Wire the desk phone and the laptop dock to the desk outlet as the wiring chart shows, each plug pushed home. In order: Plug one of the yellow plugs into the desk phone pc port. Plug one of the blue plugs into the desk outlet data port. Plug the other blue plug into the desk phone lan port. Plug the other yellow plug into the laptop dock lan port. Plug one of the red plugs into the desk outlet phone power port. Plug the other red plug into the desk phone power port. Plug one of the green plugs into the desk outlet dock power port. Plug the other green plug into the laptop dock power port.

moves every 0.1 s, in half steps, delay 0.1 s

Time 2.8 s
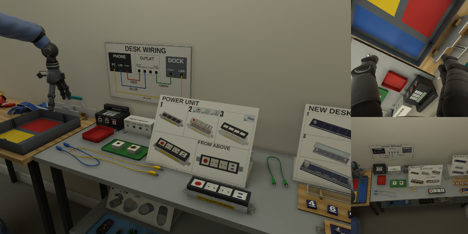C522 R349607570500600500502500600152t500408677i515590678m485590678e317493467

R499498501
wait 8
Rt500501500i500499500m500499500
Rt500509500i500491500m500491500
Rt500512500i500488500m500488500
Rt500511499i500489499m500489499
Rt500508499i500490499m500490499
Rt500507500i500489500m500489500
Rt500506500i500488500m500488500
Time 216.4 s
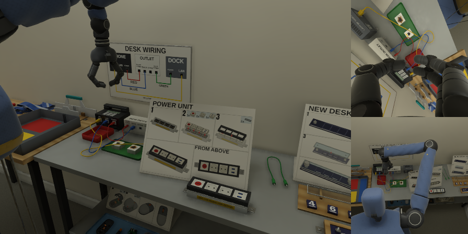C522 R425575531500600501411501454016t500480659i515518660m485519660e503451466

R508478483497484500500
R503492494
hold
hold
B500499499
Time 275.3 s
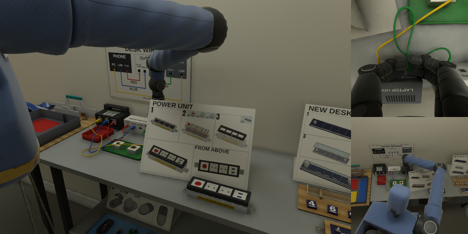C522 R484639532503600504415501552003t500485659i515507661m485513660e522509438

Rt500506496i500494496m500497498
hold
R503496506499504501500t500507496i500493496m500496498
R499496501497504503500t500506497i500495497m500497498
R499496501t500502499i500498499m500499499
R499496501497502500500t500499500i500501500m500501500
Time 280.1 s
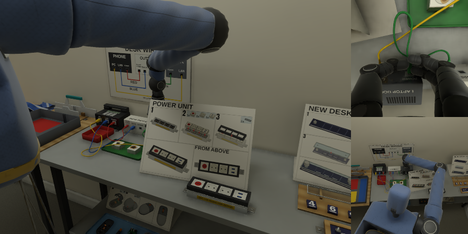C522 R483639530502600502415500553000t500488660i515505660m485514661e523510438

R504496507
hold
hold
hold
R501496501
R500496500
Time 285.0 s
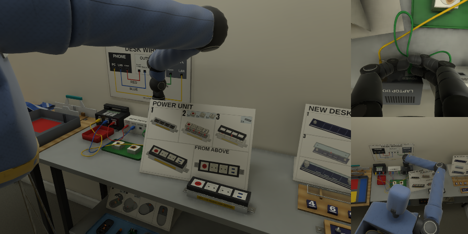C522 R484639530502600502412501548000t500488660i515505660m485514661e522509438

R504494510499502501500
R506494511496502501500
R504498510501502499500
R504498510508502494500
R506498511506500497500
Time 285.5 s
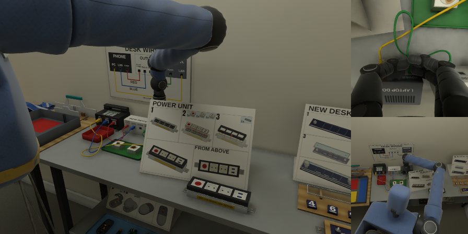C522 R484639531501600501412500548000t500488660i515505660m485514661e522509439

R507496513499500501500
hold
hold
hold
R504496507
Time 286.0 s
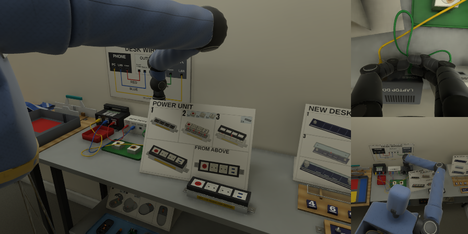C522 R484639531502600502412500548000t500488660i515505660m485514661e522509438

R501496501
R499498499
hold
R499496499
hold
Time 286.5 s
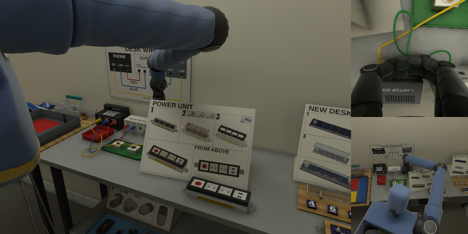C522 R484639531502600503412500548000t500488660i515505660m485514661e523509438

hold
R500498500
R501498501
Rt500510493i500494496m500490495
Rt500500496i500505498m500498497
Rt500493499i500510499m500504499
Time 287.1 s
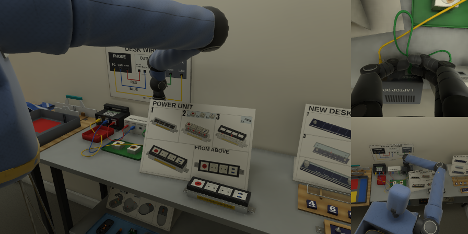C522 R484639531502600503412500548000t500488660i515505660m485514661e523509438

Rt500492500i500511500
R499496501t500492501i500512501m500504500
Rt500497500i500511501m500503500
Ri500507501
R497498500i500500501m500500499
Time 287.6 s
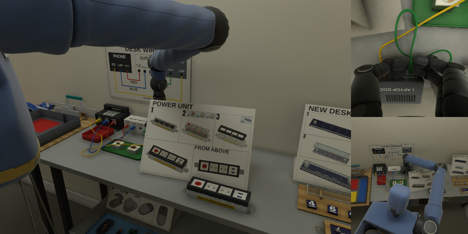C522 R484639531502600503412500548018t500480658i515521660m485519660e523509438

Ri500497500m500499500
R497496500i500497500
R497484497
R494474494
R493472493499500501500
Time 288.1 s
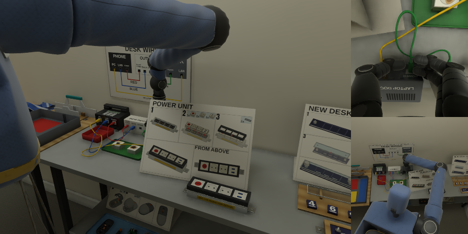C522 R484637530502600503412500548017t500480658i515519660m485519660e523508437

R491476492
R493478490497500500500
R494480492e497484506
R496486496
R496492499
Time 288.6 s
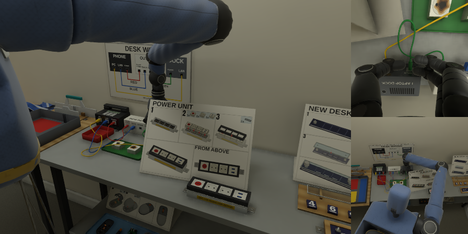C522 R483631528501600502412500548016t500480658i515519660m485519660e524503437

R496496499499500501500
hold
hold
hold
R480478506t500498500i500502500m500502500
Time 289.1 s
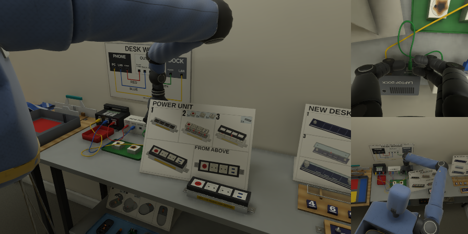C522 R483631528501600501412500548016t500480658i515519660m485519660e524503437

R459458513497500500500t500496500i500504500m500504500e476470524
R441452515m500504500e468464536
R431456513t500496500i500504500m500504500
R427462509t500496500i500504500m500504500e468466533
R425466505e466470531
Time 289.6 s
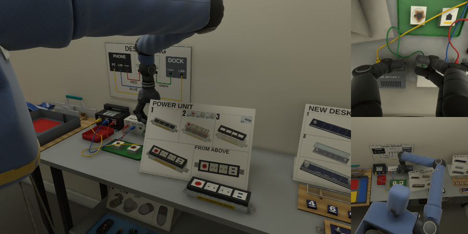C522 R468620531501600500412501548027t500475658i515524660m485524660e517494444

R425470499t500496500i500504500m500504500e472484526
R426472489e472476523
R432468481t500495500i500505500m500505500e478468517
R436468468t500497501i500503500m500503500e490482507
R439470457t500495501i500505500m500505500e496476501
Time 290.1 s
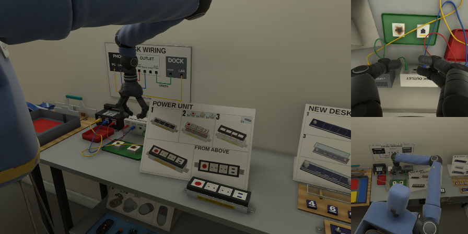C522 R451613529501600500412501548037t500470658i515529660m485529660e512488449

R444468448t500497500i500503500m500503500e489450503
R446470444t500495502i500505502m500506502e496456499
R446468444t500498500i500502500m500502500e501472496
R447470442t500495505i500506505m500506505e500482497
R449472444i500506506m500505506
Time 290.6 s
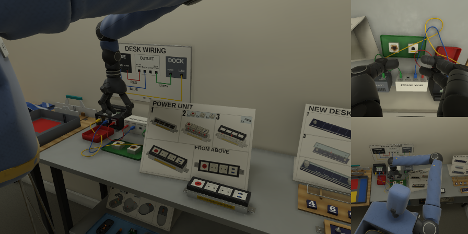C522 R435604513501600501412500548048t500464660i515535662m485535662e510477449

R451472449t500496506i500505507m500505507
R454476455t500497504i500502504
R463480461t500495506i500502504m500502504e489468503
R470484471t500497503e482448504
R483488483t500499501e486464503
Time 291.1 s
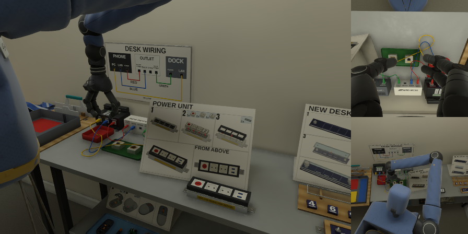C522 R424599502501600501412500548062t500457669i515542670m485541670e507469449

R494496494e499490499
hold
hold
hold
hold
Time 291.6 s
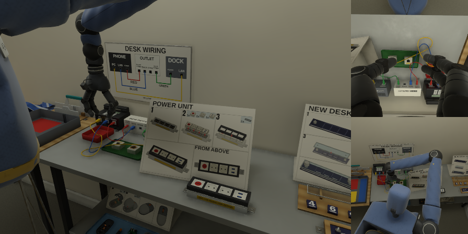C522 R424598501500600500412500548062t500458669i515542671m485542671e506468449

hold
hold
hold
hold
hold
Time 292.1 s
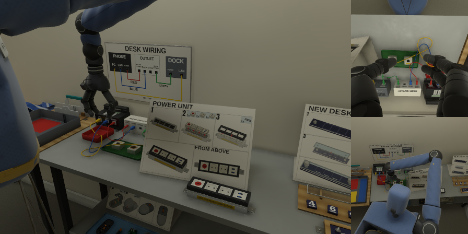C522 R423598501500600500412500548062t500458669i515542671m485542671e507468449

hold
hold
hold
hold
hold
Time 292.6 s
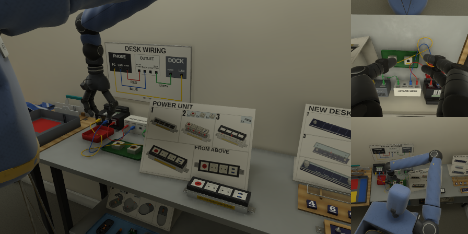C522 R424598501500600500412500548062t500458669i515542671m485542671e507468449

done
